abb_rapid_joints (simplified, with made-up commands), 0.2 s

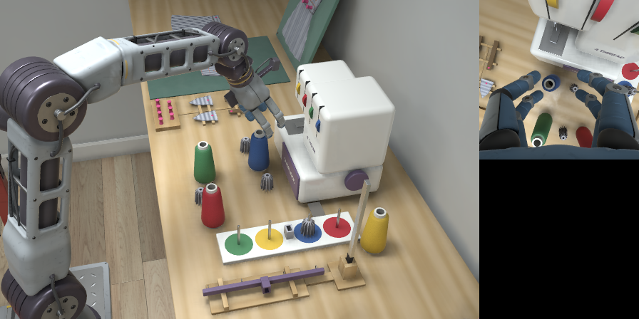R joints -30 9 95 -6 52 104, 829 276 166, 40 13 -91, 33 -94 0, 56, tips 18 -36 147, 18 36 147, -18 36 147, -18 -36 147. Torso joints 151. Camera 560 -707 944, 16 73 -66, 98 -21 -1
MoveAbsJ [-30.3,8.9,94.7,-6.0,52.2,103.8], v10, fine, tool0;
g_MoveTo 56.3;
Set_thumb [18.4,-36.0,146.8];
Set_index [18.4,36.2,146.7];
Set_middle [-18.4,35.8,146.8];
Set_ring [-18.4,-35.9,146.6];
Set_torso [151.3];

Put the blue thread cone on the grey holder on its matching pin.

MoveAbsJ [-32.1,11.5,94.2,-6.7,49.7,105.3], v200, fine, tool0;
g_MoveTo 55.8;
Set_index [18.4,36.2,146.6];
Set_middle [-18.4,36.8,146.7];
Set_ring [-18.4,-36.1,146.6];
